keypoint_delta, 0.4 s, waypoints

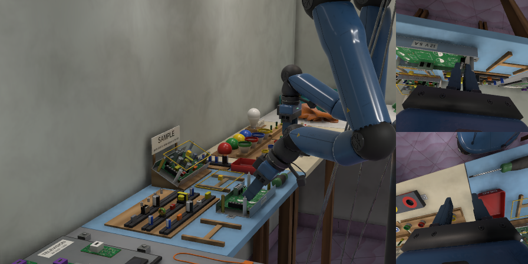R 324 535 2051, 0 100 0, -50 0 -87, 46. L 144 590 1611, -55 81 21, -42 -5 -90, 12. Base. Camera 650, 0 24 97, 100 1 0

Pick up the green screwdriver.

R493506475513499489486500510 L483457525484499464518503537 B500500500
